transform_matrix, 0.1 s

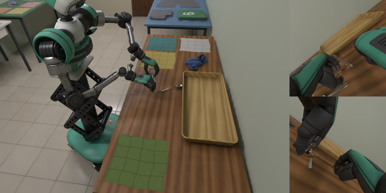R 519 -44 872, 49 -2 -87, 87 -4 49, 0, tips 16 43 122, 22 55 125, 4 56 124, -13 57 121, -27 55 109. L 500 73 896, 10 -5 -99, -99 4 -10, 27, tips 15 -26 124, 22 -68 125, 4 -68 125, -12 -69 121, -28 -71 109. Base. Camera 657 -1034 1680, -14 74 -66, 99 16 -3
right matrix: 0.040 0.870 0.492 0.519 0.999 -0.035 -0.020 -0.044 0.000 0.492 -0.871 0.872; gripper: 0.000; thumb: 0.016 0.043 0.122; index: 0.022 0.055 0.125; middle: 0.004 0.056 0.124; ring: -0.013 0.057 0.121; little: -0.027 0.055 0.109
left matrix: -0.047 -0.994 0.096 0.500 -0.998 0.043 -0.050 0.073 0.045 -0.098 -0.994 0.896; gripper: 0.027; thumb: 0.015 -0.026 0.124; index: 0.022 -0.068 0.125; middle: 0.004 -0.068 0.125; ring: -0.012 -0.069 0.121; little: -0.028 -0.071 0.109
base: 0.000 0.000 0.000

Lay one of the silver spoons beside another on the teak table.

right matrix: 0.040 0.870 0.492 0.519 0.999 -0.036 -0.019 -0.044 0.001 0.492 -0.871 0.872; thumb: 0.018 0.061 0.114; index: 0.020 0.044 0.120; middle: 0.005 0.051 0.122; ring: -0.012 0.055 0.121
left matrix: -0.037 -0.990 0.134 0.498 -0.995 0.024 -0.092 0.076 0.088 -0.137 -0.987 0.900; gripper: 0.028; index: 0.021 -0.068 0.125; ring: -0.012 -0.068 0.121; little: -0.027 -0.070 0.109
